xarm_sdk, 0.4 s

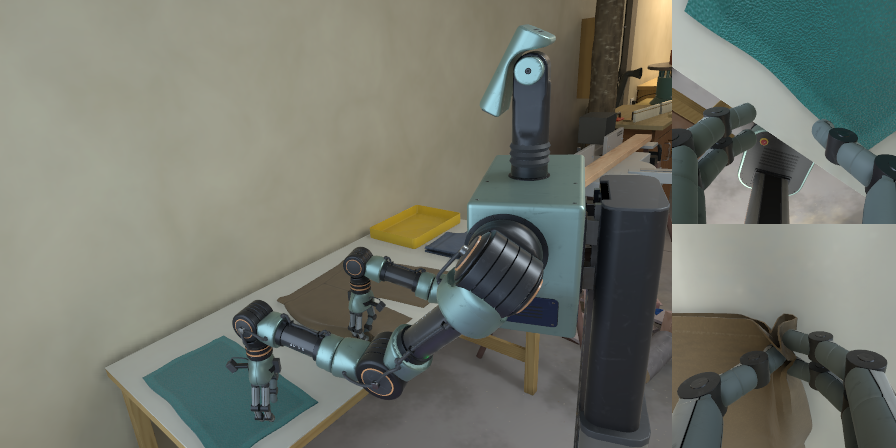R 510 -231 54, 1 1 -100, 27 96 1, 0, tips 0 -7 143, 12 7 144, -12 7 144. L 593 156 88, 0 0 -100, 27 -96 0, 43, tips 0 31 145, 12 -29 146, -12 -29 146. Base. Camera -13 905 876, 42 -83 -35, -90 -42 -10
right.set_servo_cartesian([510.1, -231.0, 53.8, 179.4, 0.3, 164.2])
right.set_gripper_position(0)
right.move_thumb(0.0, -7.1, 142.6)
right.move_index(11.5, 7.0, 144.4)
right.move_middle(-11.5, 7.4, 143.8)
left.set_servo_cartesian([593.4, 155.5, 87.6, 179.8, 0.0, 15.7])
left.set_gripper_position(292)
left.move_thumb(0.0, 31.0, 145.4)
left.move_index(11.5, -29.5, 146.3)
left.move_middle(-11.5, -29.5, 146.3)
base.move(0.0, 0.0, 0.0)

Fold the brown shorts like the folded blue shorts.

right.set_servo_cartesian([503.5, -259.6, 81.1, 174.0, -0.1, 166.1])
right.move_thumb(0.0, 18.1, 126.6)
right.move_index(11.5, -13.9, 133.8)
right.move_middle(-11.5, -11.3, 134.6)
left.set_servo_cartesian([593.4, 155.5, 87.6, 179.9, -0.1, 15.7])
left.set_gripper_position(296)
left.move_thumb(0.0, 31.1, 145.1)
left.move_index(11.5, -30.5, 146.1)
left.move_middle(-11.5, -30.5, 146.1)
